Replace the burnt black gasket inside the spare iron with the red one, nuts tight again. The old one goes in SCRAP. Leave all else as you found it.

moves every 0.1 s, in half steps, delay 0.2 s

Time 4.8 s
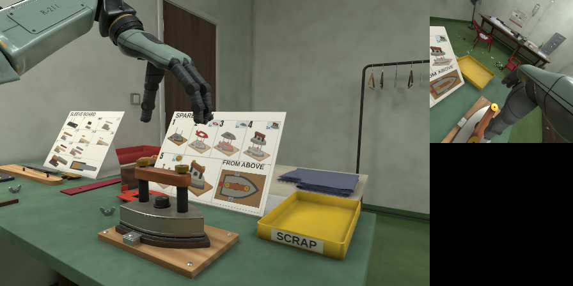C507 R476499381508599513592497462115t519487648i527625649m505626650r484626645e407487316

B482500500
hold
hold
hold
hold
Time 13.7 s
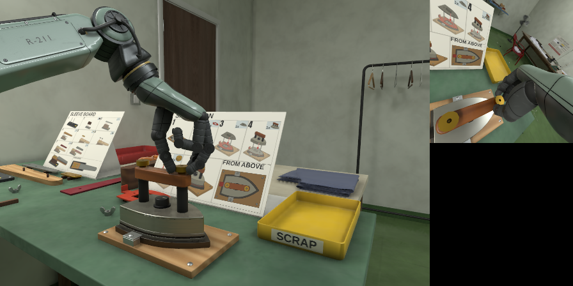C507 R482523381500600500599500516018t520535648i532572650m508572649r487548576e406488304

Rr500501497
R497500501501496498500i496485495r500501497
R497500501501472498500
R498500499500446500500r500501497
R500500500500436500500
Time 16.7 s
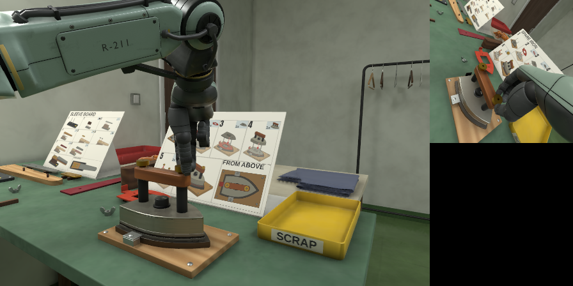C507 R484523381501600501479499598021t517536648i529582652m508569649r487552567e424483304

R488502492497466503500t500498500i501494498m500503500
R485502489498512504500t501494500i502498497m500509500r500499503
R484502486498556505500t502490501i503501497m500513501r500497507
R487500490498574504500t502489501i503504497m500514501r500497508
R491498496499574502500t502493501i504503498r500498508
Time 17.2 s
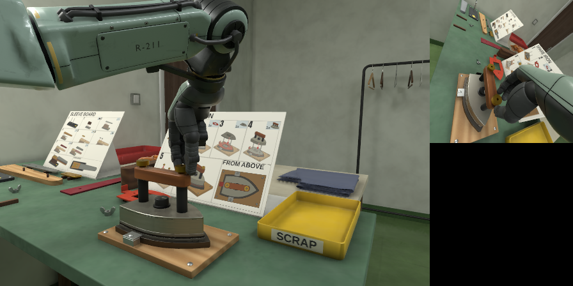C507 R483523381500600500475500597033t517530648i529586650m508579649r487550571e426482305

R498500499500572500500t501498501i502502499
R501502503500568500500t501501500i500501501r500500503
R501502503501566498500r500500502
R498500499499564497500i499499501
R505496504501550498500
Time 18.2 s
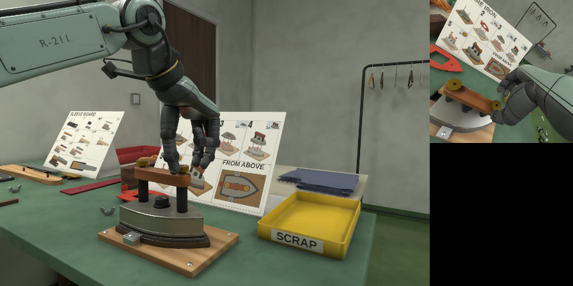C507 R486522384501600502562498578051t520518649i531588650m508588650r487548580e410488299

R501500503t500509499
R510500502500502500500t500510499
R521500503500504500500t500511499
R527500508501506498500t500512499
R526500516t501514499
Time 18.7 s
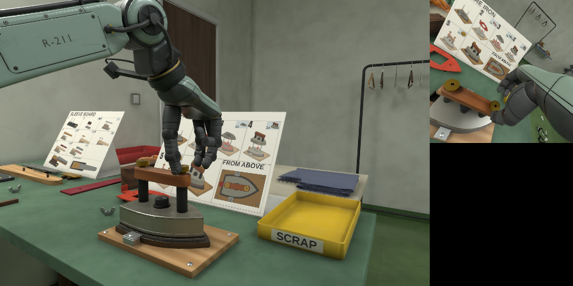C507 R488522383501600501563498577051t519518649i531588650m508588650r487548580e411488300

R517498525500504500500t504514499
R505498528500506500500t506511499
R492500527500506500500t506506499
R482500520500506500500t504500500
R478500510503506499500t502497500
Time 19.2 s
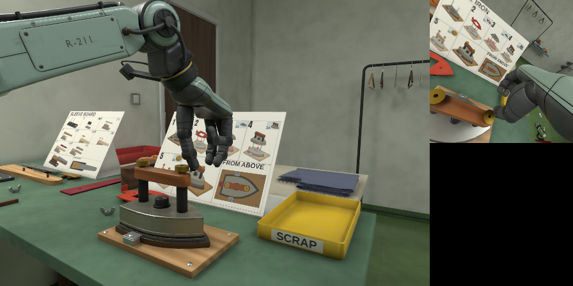C507 R491522389502600501567498574035t520533648i531588650m508588650r487548580e414486304

R476500500503506499500t500494501
R478500490500504500500t498492501
R481502483499504502500t498489502
R488502473499506502500t496486502
R498502466498504499500t494485502
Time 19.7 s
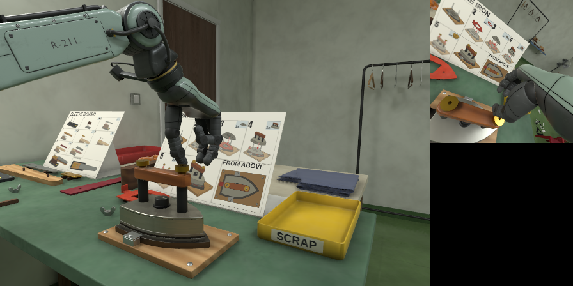C507 R485522389502600503571497571034t524534647i531588650m508588650r487548580e410487302

R510504467498504499500t491485501
R524504471500504500500t488489500
R531500485500504500500t489497499
R531500499500504500500t493503499
R525500512500504500500t501506500
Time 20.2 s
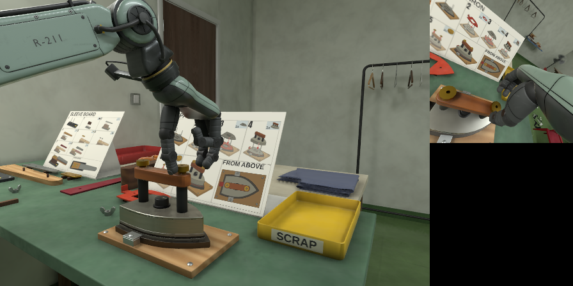C507 R488522383502600502574497567053t516516649i531588650m508588650r487548580e409488300

R515500520498506499500t504508500
R505498522498506499500t506508500
R495498526500504500500t508508500
R486500526502504501500t510507500
R475500522502506501500t513504501
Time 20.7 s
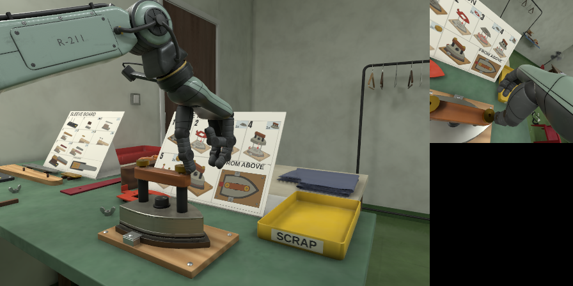C507 R493522387502600501577498564045t511524648i531588650m508588650r487548580e413486304

R467502509500508500500t513498501
R468504494t509494502
R478502481500506500500t504492501
R488502473500506500500t500492501
R499500473500506500500t497493501
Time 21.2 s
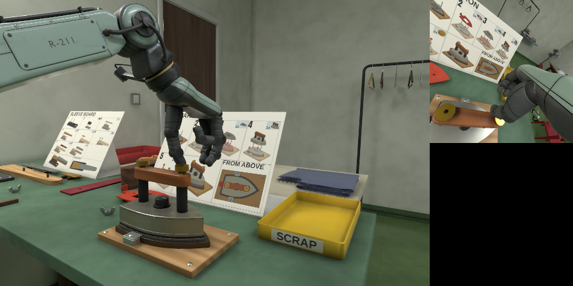C507 R486522388502600502580497560040t527528649i531588650m508588650r487548580e409487303

R508502473500506500500t494494501
R517502477498504499500t491496500
R527500484498504499500t489500499
R534500493500504500500t489504499
R532498506500504500500t491509499
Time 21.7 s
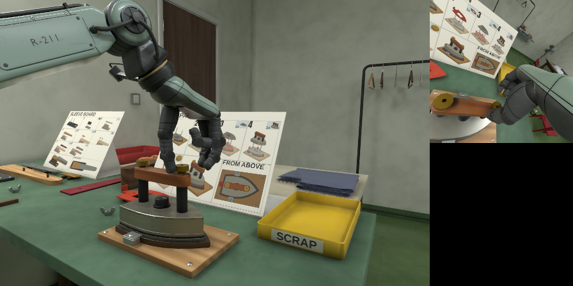C507 R488522382502600501583498556054t524514649i531588650m508588650r487548580e408488300

R524498520501504498500t496512499
R512498527501506498500t500512499
R500498529t504511499
R488498527500504500500t507508500
R478500519500506500500t510503501
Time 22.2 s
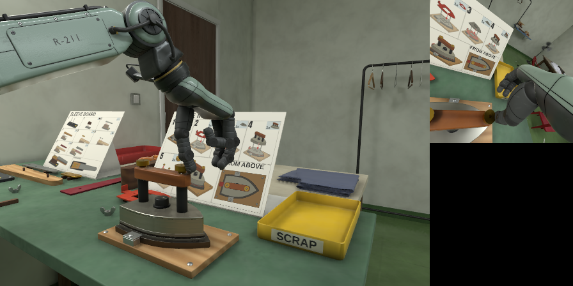C507 R493522386502600501585497552042t510527647i531588650m508588650r487548580e412486304

R474502510500506500500t510497502
R472502498500506500500t509493502
R474502486500506500500t506489502
R482504476500506500500t501487502
R492504470500506500500t497485502
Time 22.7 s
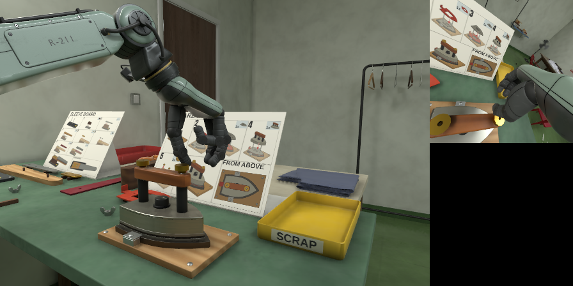C507 R487522388503600501588497547034t526535647i531588650m508588650r487548580e409487304

R503502469t493487501
R518502471499504502500t490491500
R526500481500506500500t489497499
R529500494t491503499
R528498506498504499500t494508499
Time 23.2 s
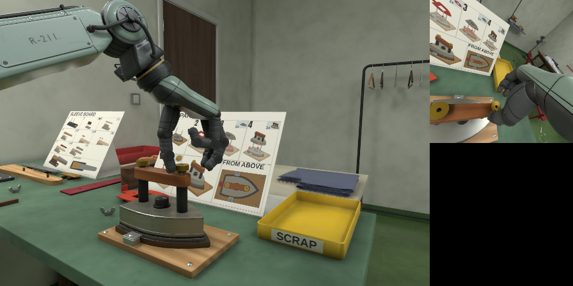C507 R489522381502600502590497543055t521513649i531588650m508588650r487548580e407488301

R524498515500506500500t498510500
R515498525t501511500
R505498528501504498500t505512500
R492498527500506500500t509510500
R479498526500506500500t512506501
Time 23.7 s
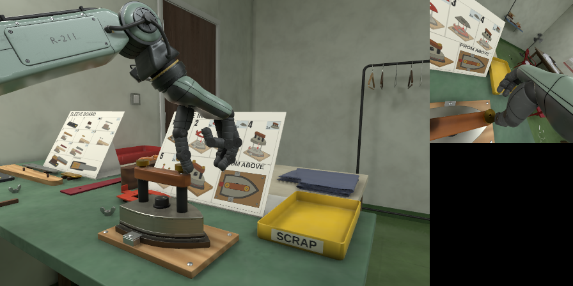C507 R494522384502600501592497539045t509523648i531588650m508588650r487548580e411486305

R473502516500506500500t513499501
R468504503500506500500t511494502
R473504488500506500500t506490502
R482502476500506500500t501488502
R491502472500506500500t497488502
